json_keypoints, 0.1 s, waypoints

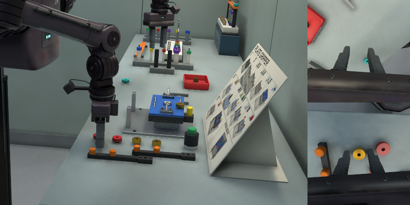R 372 -273 20, 0 0 -100, -21 98 0, 36. L 441 303 182, 0 0 -100, -74 -67 0, 36. Base. Camera 653 -1411 525, -12 94 -32, 99 14 6
{"right": {"points": [372.7, -273.2, 140.2, 378.2, -300.3, 20.1, 366.5, -245.3, 20.3]}, "left": {"points": [440.7, 303.1, 302.2, 420.1, 284.3, 182.1, 461.5, 322.2, 182.2]}, "base": [0.0, 0.0, 0.000]}

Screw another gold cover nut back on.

{"right": {"points": [372.4, -272.6, 133.6, 378.1, -299.6, 13.5, 366.4, -244.6, 13.7]}, "left": {"points": [440.8, 303.2, 302.0, 419.7, 284.4, 182.1, 461.1, 322.3, 182.0]}, "base": [0.6, -0.5, 0.000]}
